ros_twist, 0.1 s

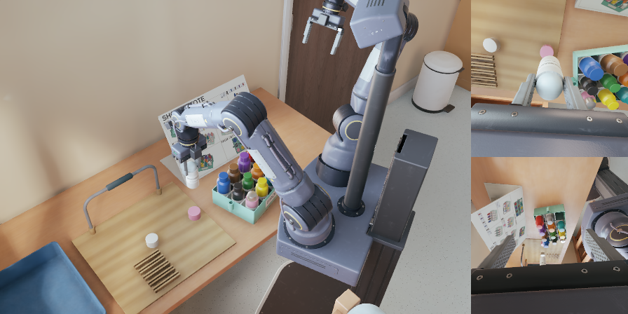R 279 -443 470, 8 38 -92, -98 21 0, 110. L 494 131 251, 0 0 -100, -33 -94 0, 43. Base. Camera -168 1067 1412, 33 -63 -70, -89 -46 0

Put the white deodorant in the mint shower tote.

right_twist: {linear: {x: 0.000, y: 0.000, z: 0.000}, angular: {x: 0.00, y: 0.00, z: 0.00}}
right_gripper: {position: 0.110}
left_twist: {linear: {x: -0.160, y: -0.229, z: -0.002}, angular: {x: 0.03, y: 0.04, z: -0.44}}
left_gripper: {position: 0.032}
cmd_vel: {linear: {x: 0.000, y: 0.000}, angular: {z: 0.00}}
